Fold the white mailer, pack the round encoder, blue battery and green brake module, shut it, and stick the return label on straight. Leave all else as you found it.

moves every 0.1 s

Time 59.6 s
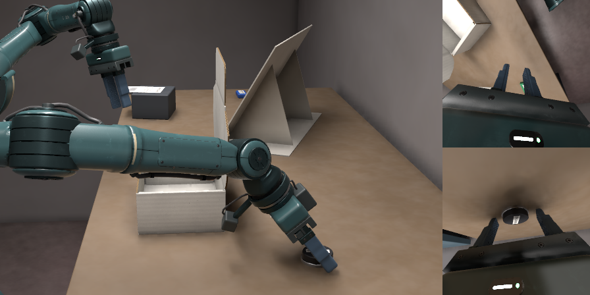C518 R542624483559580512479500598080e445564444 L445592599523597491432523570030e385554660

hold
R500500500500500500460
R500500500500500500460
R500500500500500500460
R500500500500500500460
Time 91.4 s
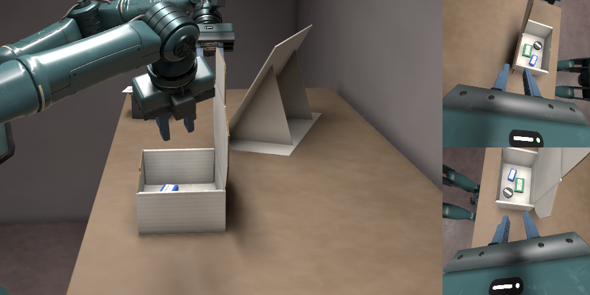C518 R487573491499578563593478529030e424548415 L496574585508571430401500488030e420549641

R555499511510522521500e533496532
R551499511508521521500
R532500507504514513500
R511501503
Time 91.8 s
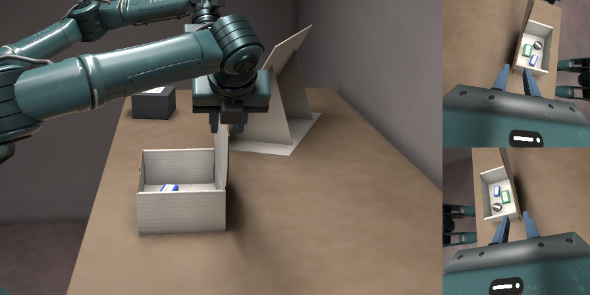C518 R504573494497571571600500504030e437547428 L496574585508571430401500489030e420549641

hold
R500500501500500500500
hold
hold
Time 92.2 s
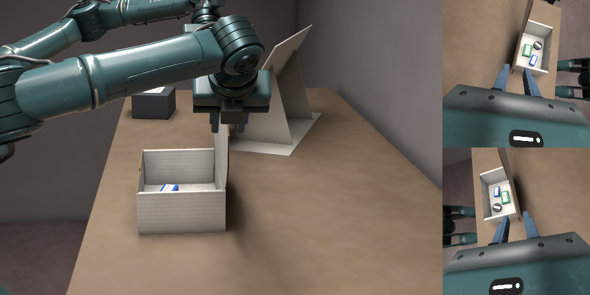C518 R504573494497571571600500504030e437547428 L496574585508571430401500489030e420549641

R500511512500500500496 L502512488500500500496
R500521523500500500490 L504524477500500500490
R501525527 L504528474
R500522523500500499492 L503523477500499500492
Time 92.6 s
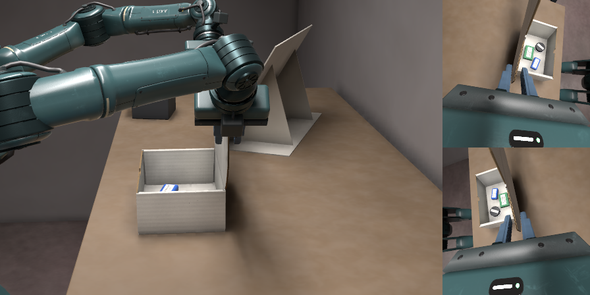C518 R504581503497571571600500504015e439549430 L497583576508571430401500489015e422551640

R499517517 L502517483
R499512511500500500488 L501511489500500500488
R499505506 L500506495
R500502502 L500502498
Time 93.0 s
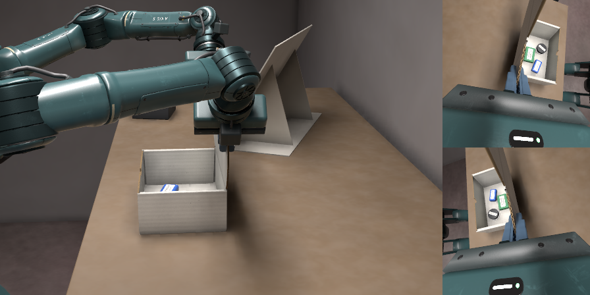C518 R503585507497571571600500504002e441551431 L498586572508571430401500488002e423553639

hold
R500501502500501500500 L500502498500499500500
R499501502500508500500 L499502498500492500500
R498502502500516500500e486491486 L498502498500485500500
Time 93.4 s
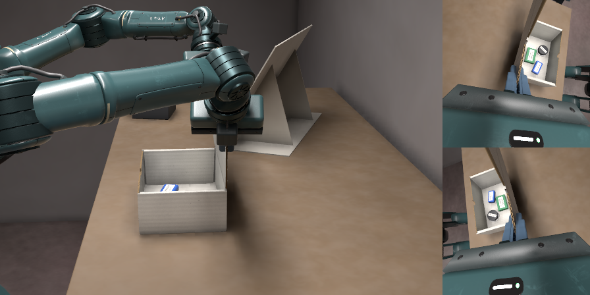C518 R503585507503571571600500496002e439551429 L497586572514571431402500480002e422553640

R496502502500522500500 L497502497500478500500
R496502502500526500500 L496503497500474500500e476482512
R495502503500528500500 L496503496500472500500e477477507
R496502503499529501500 L496503496500472500500
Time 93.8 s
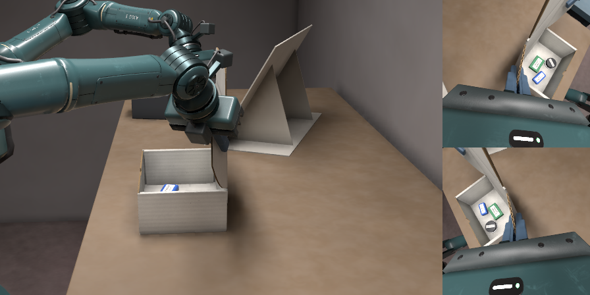C518 R501585508527570566593499463002e430544423 L496586571536570439414501449002e412546646

R496502503499528501500e485475502 L497503495500472501500
R496502503499528501500e489476507 L497503495500472501500e490468487
R496502503499528501500e492473514 L498503494500472501500e492463479
R497502503499527501500e495473519 L498503495500473501500e495457467
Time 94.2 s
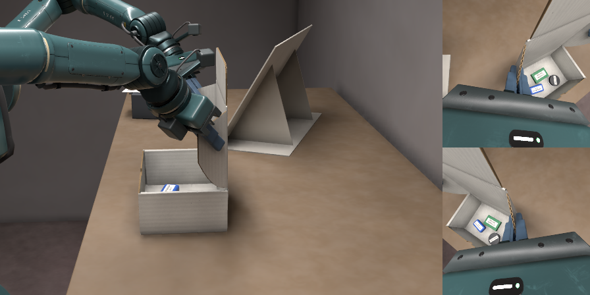C518 R499585509554570547566500425002e425533425 L494586569560570462446500416002e406532641

R497502504499527501500e500478522 L498503495501473501500e498462465
R498502504499527501500e506486522 L499503495501473501500e505477470
R499501504499527501500e512492523 L500503495500473501500e513489476
R500501504499526500518e516496524 L500503496500474501518e517496479
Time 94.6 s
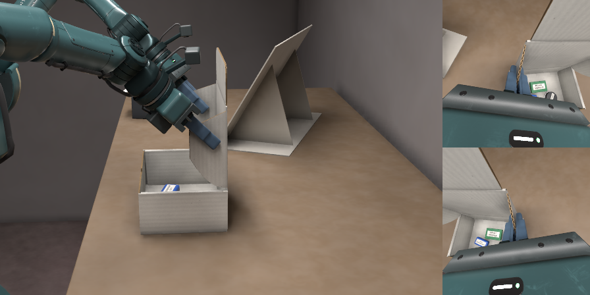C518 R498585511566570526536501407002e426526434 L493586567570570485479500402002e408520628

R500501503499518500500e512499517 L500502498500482501500e513499486
R500500502500507500500
L500500499500499500500
R500499499500498500519 L500499500500502500520
